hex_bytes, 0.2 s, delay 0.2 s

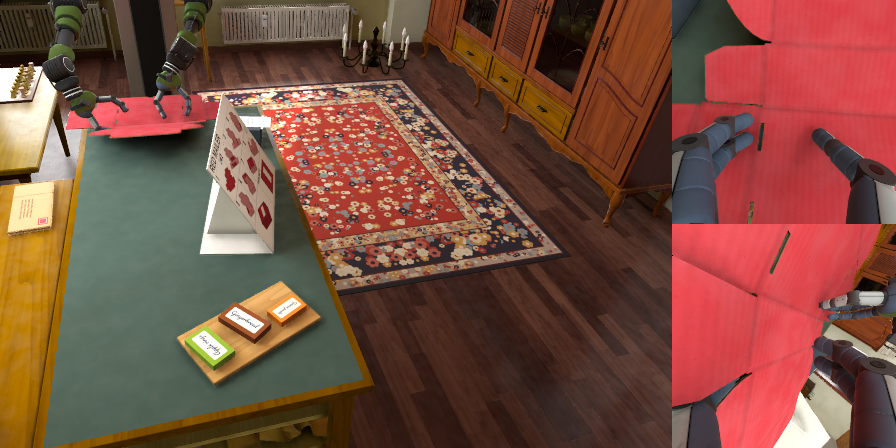R -701 891 1679, 81 56 20, 30 -68 67, 67, tips 0 -44 146, 12 41 147, -12 41 147. L -541 920 1807, 21 81 -54, -96 7 -27, 64, tips 0 40 145, 12 -41 147, -12 -42 146. Base. Camera 942, 4 61 79, 100 -6 0

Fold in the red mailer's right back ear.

82589478E74473E7559648008148018008008008008008008008008008008008006FB80080080080080080080080D80C800800800
